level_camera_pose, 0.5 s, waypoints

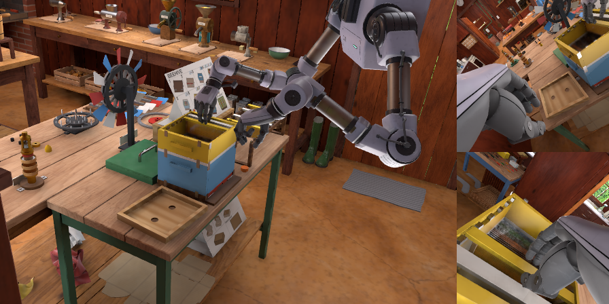R -36 693 1627, -4 100 -9, -44 -10 -89, 21, tips 15 28 123, 22 64 125, 5 64 124, -12 42 55, -28 39 51. L 109 554 1156, -9 100 5, 89 10 -45, 23, tips 15 -28 125, 22 -66 125, 5 -65 125, -11 -40 66, -27 -38 60. Base. Camera 962, 4 46 89, 100 -8 0
R491673657496600491456490411021t500500500i500500500m500500500r500500500l500500500 L527638539491600505589510455023t500500500i500500500m500500500r500500500l500500500 B500500500

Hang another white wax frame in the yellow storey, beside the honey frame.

R502668670498599490475490404022t500500501i500501501m500501501r500498510l501498508
